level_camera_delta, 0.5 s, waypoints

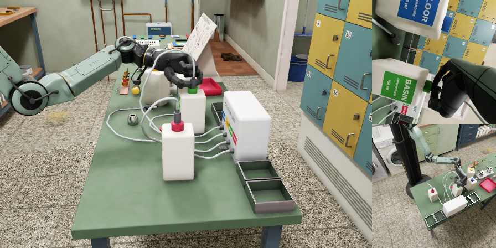R 30 349 984, 57 36 -74, 81 -10 58, 3, tips 20 40 128, 26 70 130, 8 55 76, -14 52 67. Camera 516, 0 45 90, 100 0 0

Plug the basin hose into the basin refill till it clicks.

R500499500499500501497t502506498i501494497m500500500r500500500
